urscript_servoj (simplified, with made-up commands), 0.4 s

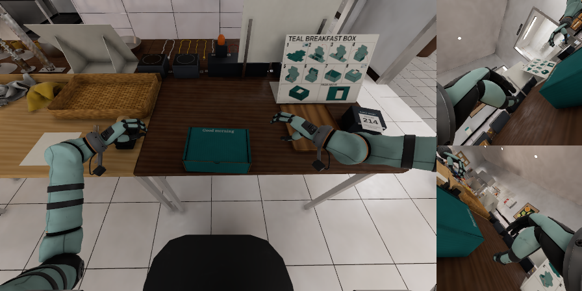R joints 73 87 -97 121 -72 -26 166, 490 -202 941, 46 44 -77, 56 54 63, 54, tips 13 6 105, 18 72 106, 3 73 106. L joints 11 24 18 106 117 -73 -40, 487 254 932, 49 -59 -64, -41 49 -77, 7, tips 13 -29 105, 18 -49 105, 3 -49 105. Torso joints 236. Base. Head 0 47. Camera 139 0 1350, 57 0 -82, 0 -100 0
right: servoj([1.2819, 1.5134, -1.6983, 2.1052, -1.2561, -0.4563, 2.9005])
right: rq_move(83)
right: set_thumb([0.013, 0.006, 0.105])
right: set_index([0.018, 0.072, 0.106])
right: set_middle([0.003, 0.073, 0.106])
left: servoj([0.1891, 0.4176, 0.3175, 1.8422, 2.0352, -1.2756, -0.7002])
left: rq_move(232)
left: set_thumb([0.013, -0.029, 0.105])
left: set_index([0.018, -0.049, 0.105])
left: set_middle([0.003, -0.049, 0.105])
set_torso([0.236])
set_base([0.000, 0.000, 0.0000])
set_head([0.0002, 0.8274])

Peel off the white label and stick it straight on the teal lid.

right: servoj([1.1411, 1.4838, -1.5422, 2.0393, -1.0129, -0.3297, 2.5657])
right: set_index([0.018, 0.072, 0.105])
right: set_middle([0.003, 0.072, 0.106])
left: rq_move(233)
left: set_thumb([0.013, -0.030, 0.105])
left: set_middle([0.003, -0.048, 0.105])
